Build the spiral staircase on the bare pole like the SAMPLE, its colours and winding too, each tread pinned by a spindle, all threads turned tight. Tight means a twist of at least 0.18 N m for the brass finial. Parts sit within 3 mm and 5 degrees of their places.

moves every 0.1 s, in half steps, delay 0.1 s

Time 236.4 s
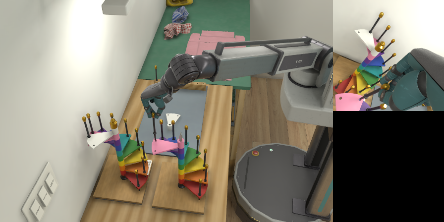C542 R478689462502600498410503544004t516538622i524559622m506554622r492529564l483531556e522646471

hold
hold
hold
R501500506
R506500507
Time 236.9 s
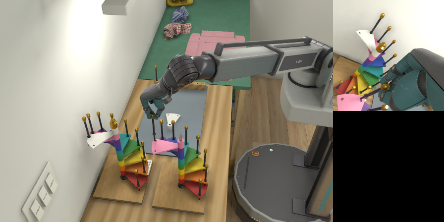C542 R478689462502600498410503544004t516538622i524559622m506554623r492529564l483531556e522646470

R506498507
hold
hold
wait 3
R498500502
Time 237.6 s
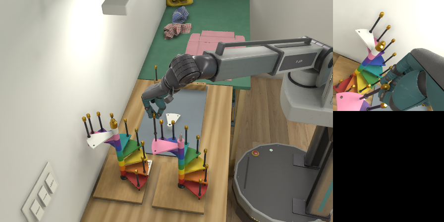C542 R479689462502600498410503544004t516538622i524559622m506554623r492529564l483531556e523646470

hold
Rt500508497
R497500503
hold
R498500502
R499502504
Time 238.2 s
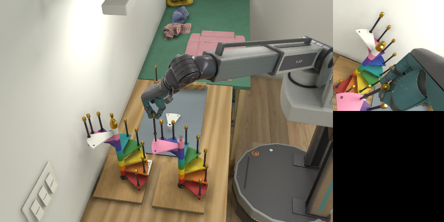C542 R479689462502600498410503544004t516538622i524559622m506554623r492529564l483531556e523646470

R497504505
R497506505
R498506502
R498504502
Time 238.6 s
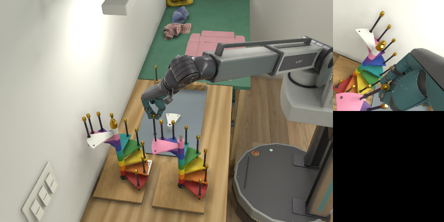C542 R479690462502600498410503544004t516538622i524559622m506554623r492529564l483531556e522647471

hold
hold
hold
R498506502
R498512500
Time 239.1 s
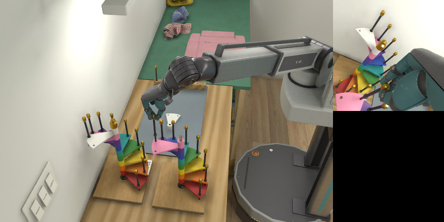C542 R479691462502600498410503544004t516538622i524559622m506554623r492529564l483531556e522648471

R498516498
R498518500
R498516500
R498514500
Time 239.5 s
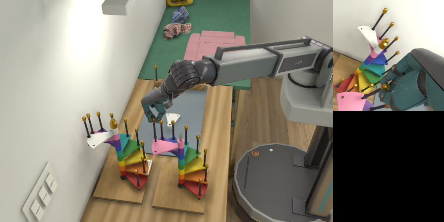C542 R479694462502600498410503544004t516538622i524559622m506554623r492529564l483531556e522651470

hold
hold
hold
R500500502
R500504500
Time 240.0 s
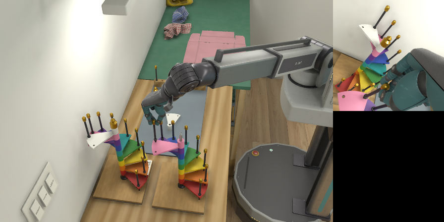C542 R479696462502600498410503544004t516538622i524559622m506554623r492529564l483531556e522652470

R500506500
R498506500
R498504502
R499504504
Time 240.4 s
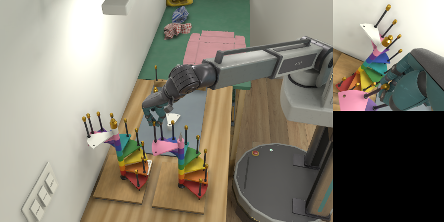C542 R479697461502600498410503544004t516538622i524559622m506554623r492529564l483531556e523653469

R499506506
R500506508
hold
hold
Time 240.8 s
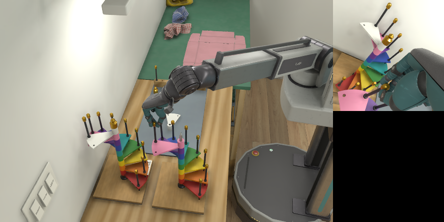C542 R479699462502600498410503544004t516538622i524559622m506554623r492529564l483531556e523654470

hold
hold
R499498504t500504499i499497499r500500499
Rt501500500i500501500r500500499l500500499
Rt500499500r499500500l499500500
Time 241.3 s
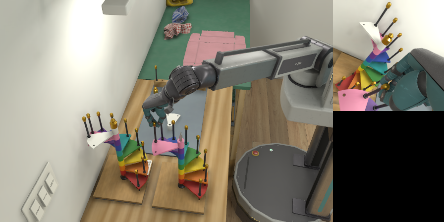C542 R479699462502600498410503544004t516538622i524559622m506554623r492529564l483531556e523655470

R498498502m500501500r499500500l500500501
Rt499499500i499500500m500502500r500501500l501500501
Rt500499500i500501500m500502500r501500500l501500500
Rt500495500i500505501m500506500l501500501
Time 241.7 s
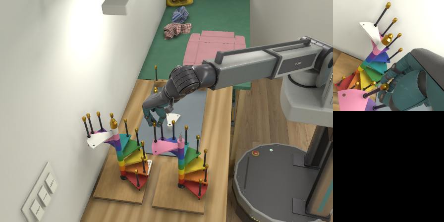C542 R479698462502600498410503544007t516536622i524561622m507556623r492529564l482531556e523654470

Rt500492500i500508501m500511500r500501504l500500506
Rt499490500i500509500m500512500r499501506l500500509
Rt499489500i500510500m500512500l500501510
Rt500489499i500510499m500511500r499500503l500501505
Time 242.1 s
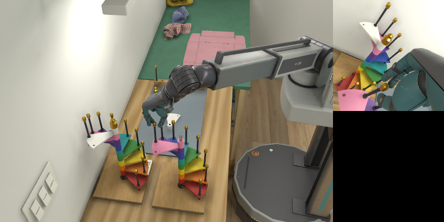C542 R479698462502600498410503544024t515529622i524569624m507566623r492530568l482531561e523654470

Rt500490500i500509500m500510500r500501503l500502504
R498494502i500504500r500501503l500501502
R498482502500502500500t500497500r500501503l500501502
R500474510498506502500r500501503l500500502
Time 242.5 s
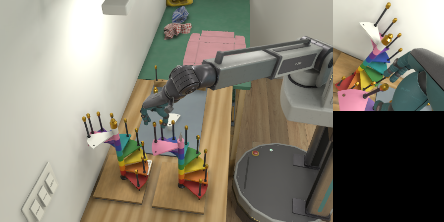C542 R479698462502600498410503544047t515517622i524580623m507579623r492531574l482532567e523654470

R506480527495516503500r500500502
R513494548493526504500r500500502l501500503
R520512571493532506500
R524528587492534508500
